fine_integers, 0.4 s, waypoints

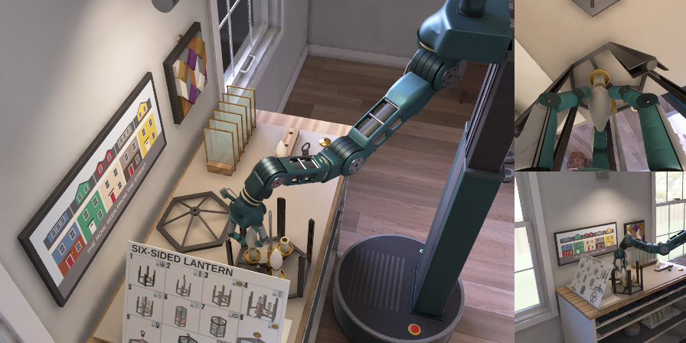R 476 457 975, -5 0 -100, -84 -54 4, 32, tips 0 -25 154, 20 12 153, -21 12 154. Base. Camera 174 1265 2116, 23 -66 -71, -95 -30 -3
47609,45669,97499,27331,-14989,-742,3185,0,-2506,15361,1995,1152,15350,-2128,1229,15387,0,0,0

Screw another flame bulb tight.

47558,45669,97462,21043,-22770,-581,1502,0,-1303,14835,774,440,14672,-796,410,14717,-2,0,1
